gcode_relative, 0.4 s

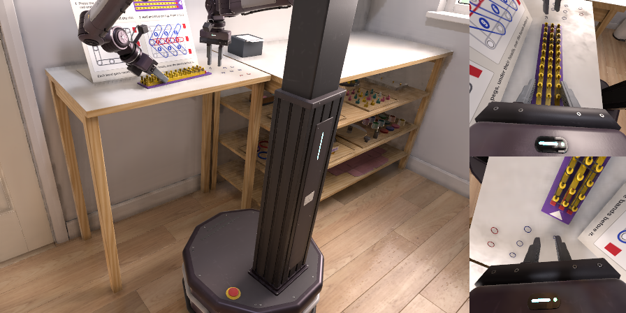R 436 -172 830, 0 0 -100, 86 52 0, 30. L 433 87 820, 0 -74 -68, -100 0 0, 50. Base. Camera -565 760 1216, 58 -63 -51, -71 -70 7

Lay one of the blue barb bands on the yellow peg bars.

T1 G91 G1 X3.6 Y1.9 Z4.2 A0.0 B0.0 C0.0 S14.0
T2 G91 G1 X0.0 Y0.0 Z0.0 A0.0 B0.0 C0.0 S50.0
M100 (base) -0.1 -0.1 0.0
